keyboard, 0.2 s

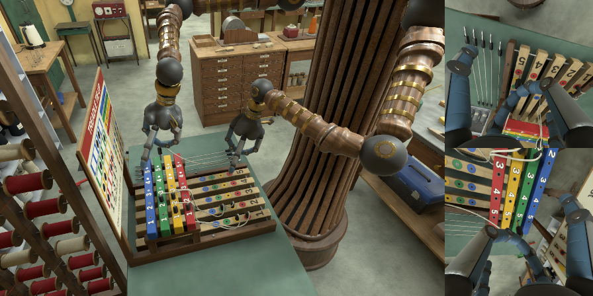R -229 581 731, -25 97 -2, -93 -24 28, 0, tips 0 -7 165, 115 0 177, -1 7 165, -115 0 177. L 62 682 807, -25 97 -2, 93 24 -28, 0, tips 0 7 165, 116 0 177, 0 -8 164, -115 0 177. Base. Camera 853, 0 63 77, 100 1 0

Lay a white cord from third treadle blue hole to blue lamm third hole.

R> d6 r2 s43 i1 q6 j2 L> d3 f1 s46 i1 q6 j2
